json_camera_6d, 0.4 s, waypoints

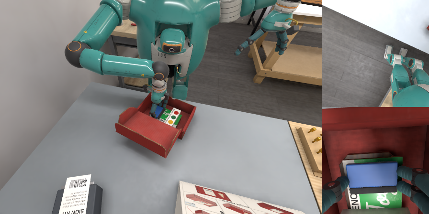R -11 16 725, -2 64 77, 48 -67 57, 65, tips 0 -45 145, 12 37 146, -12 37 146. L 382 -214 576, -2 62 78, -99 8 -9, 126, tips 0 88 137, 12 -88 138, -12 -87 138. Base. Camera 607, 2 -63 -78
{"right": {"position": [-0.011, 0.016, 0.725], "rotation": [-0.878, -0.382, 0.288, 0.477, -0.669, 0.570], "gripper": 0.065, "thumb": [0.000, -0.045, 0.145], "index": [0.012, 0.037, 0.146], "middle": [-0.012, 0.037, 0.146]}, "left": {"position": [0.382, -0.214, 0.576], "rotation": [0.120, 0.777, -0.618, -0.993, 0.081, -0.091], "gripper": 0.126, "thumb": [0.000, 0.088, 0.137], "index": [0.012, -0.088, 0.138], "middle": [-0.012, -0.087, 0.138]}, "base": [0.000, 0.000, 0.000]}

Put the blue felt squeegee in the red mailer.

{"right": {"position": [-0.011, 0.016, 0.726], "rotation": [-0.878, -0.381, 0.288, 0.477, -0.668, 0.571], "gripper": 0.075, "thumb": [0.000, -0.051, 0.145], "index": [0.012, 0.045, 0.146], "middle": [-0.012, 0.045, 0.146]}, "left": {"position": [0.382, -0.214, 0.576], "rotation": [0.120, 0.777, -0.618, -0.993, 0.081, -0.091], "gripper": 0.126, "thumb": [0.000, 0.088, 0.137], "index": [0.012, -0.088, 0.138], "middle": [-0.012, -0.087, 0.139]}, "base": [0.000, 0.000, 0.000]}
